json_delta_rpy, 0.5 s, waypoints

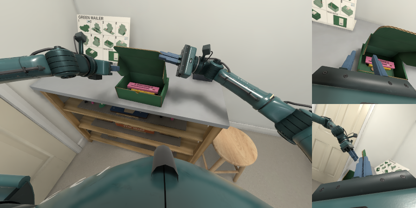R 545 3 239, 7 97 22, 76 -20 62, 2. L 553 222 177, 83 -19 -52, -21 -98 1, 48. Base. Head 3 47. Camera 109 4 436, 68 4 -73, 5 -100 0

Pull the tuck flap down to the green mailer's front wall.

{"right": {"position": {"x": -26.1, "y": 7.2, "z": -29.7}, "rotation": {"roll": -9.3, "pitch": -33.4, "yaw": 2.8}, "grip": 0.00}, "left": {"position": {"x": -2.0, "y": 40.4, "z": 35.4}, "rotation": {"roll": 11.1, "pitch": 14.2, "yaw": -21.9}, "grip": 0.63}, "base": {"forward": 0.1, "left": 0.0, "turn_left": 0.0}}
